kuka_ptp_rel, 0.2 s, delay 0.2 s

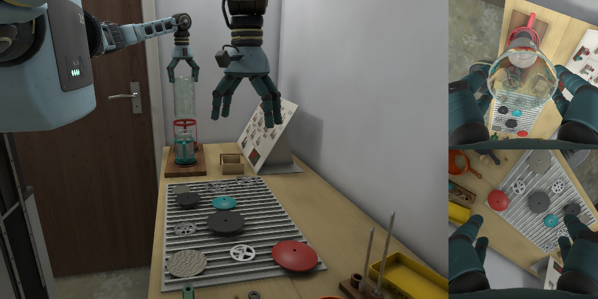R joints 117 20 -110 100 -66 77 117, 431 -28 1082, 0 0 -100, -71 71 0, 110, tips 19 -63 131, 19 63 131, -19 63 131, -19 -63 131. L joints 91 93 -75 69 -96 104 -11, 340 663 1106, 0 0 -100, 97 25 0, 81, tips 19 47 131, 19 -49 131, -19 -50 131, -19 48 131. Torso joints 760. Base. Camera 284 -582 1201, 17 93 -32, 98 -18 -1

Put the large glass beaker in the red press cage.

R: GRIP(109.4)
L: PTP_REL {A1 -0.70, A2 -0.36, A3 -0.43, A4 -1.80, A5 0.13, A6 -1.20, A7 -1.35}
L: GRIP(65.4)
